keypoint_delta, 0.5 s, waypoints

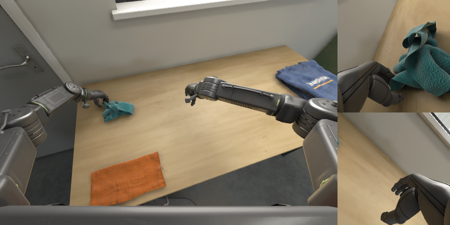R 103 521 451, -2 100 7, -28 -7 96, 50, tips 13 8 105, 18 71 105, 3 71 105, -10 71 102, -23 73 92. L -369 626 503, -4 100 3, -62 0 -78, 21, tips 12 -22 105, 18 -56 105, 3 -54 106, -11 -56 103, -23 -57 92. Base. Head 0 54. Camera 1448, 0 82 58, 100 0 0

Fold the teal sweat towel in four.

R500500500501500496498500505t500500500i500500500m500500500r500499500l500500500 L500500500511500514488500485t500491500i500509500m500511499r500512499l500510500 B500500500
